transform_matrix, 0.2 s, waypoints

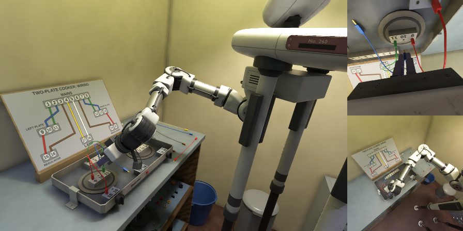R 399 569 113, 53 44 -72, -64 77 0, 7. Base. Camera -231 710 539, 77 -53 -35, -53 -84 9
matrix: -0.560 -0.636 0.532 0.399 -0.457 0.772 0.442 0.569 -0.691 0.004 -0.723 0.113; gripper: 0.007
base: 0.000 0.000 0.000

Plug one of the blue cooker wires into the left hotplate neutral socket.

matrix: -0.544 -0.636 0.548 0.401 -0.451 0.772 0.449 0.575 -0.708 -0.003 -0.706 0.089; gripper: 0.000
